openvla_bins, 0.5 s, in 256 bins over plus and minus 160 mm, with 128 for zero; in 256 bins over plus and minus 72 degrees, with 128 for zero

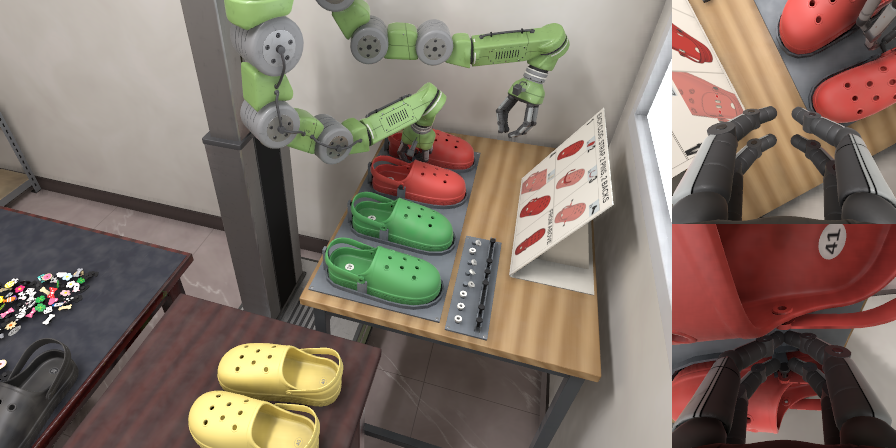R 235 -201 1511, -3 48 88, -93 -33 16, 0, tips 18 -6 146, 18 7 146, -18 12 147, -18 -12 147. L 501 -269 1421, -26 84 48, -67 -51 53, 16, tips 18 16 147, 18 -16 146, -18 -16 147, -18 16 147. Base. Camera 898, -3 -75 -66

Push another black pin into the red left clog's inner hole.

131 124 132 128 128 128 0 128 128 128 128 128 128 128 128 128 128 128 128 128 128 128 128 128 128 31 128 128 128 128 128 128 128 128 128 128 128 128 128 128 128
